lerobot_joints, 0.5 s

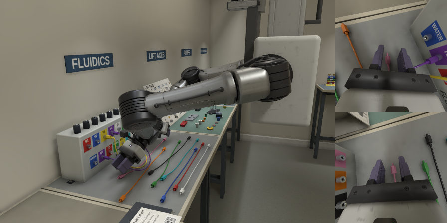R joints 82 13 -121 76 72 -109 -18, 534 -201 50, -6 -81 -58, -100 7 0, 36. L joints 79 24 -117 93 41 -103 -37, 552 224 50, 39 72 -57, 88 -48 0, 36. Torso joints 402. Base. Camera 52 976 494, 35 -90 -25, -93 -36 -2
{"right_j1.pos": 81.6, "right_j2.pos": 13.3, "right_j3.pos": -120.7, "right_j4.pos": 76.4, "right_j5.pos": 71.9, "right_j6.pos": -108.6, "right_j7.pos": -17.6, "right_grip.pos": 38, "left_j1.pos": 79.0, "left_j2.pos": 24.0, "left_j3.pos": -116.9, "left_j4.pos": 93.2, "left_j5.pos": 41.2, "left_j6.pos": -103.1, "left_j7.pos": -37.5, "left_grip.pos": 38, "t1.pos": 402.4, "forward.pos": 0.0, "left.pos": 0.0, "turn_left.pos": 0.0}

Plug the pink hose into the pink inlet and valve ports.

{"right_j1.pos": 80.6, "right_j2.pos": 12.6, "right_j3.pos": -121.5, "right_j4.pos": 76.0, "right_j5.pos": 70.7, "right_j6.pos": -108.0, "right_j7.pos": -17.9, "right_grip.pos": 30, "left_j1.pos": 78.0, "left_j2.pos": 23.6, "left_j3.pos": -117.3, "left_j4.pos": 93.0, "left_j5.pos": 40.3, "left_j6.pos": -102.7, "left_j7.pos": -36.9, "left_grip.pos": 33, "t1.pos": 402.3, "forward.pos": 0.0, "left.pos": -0.1, "turn_left.pos": 0.0}
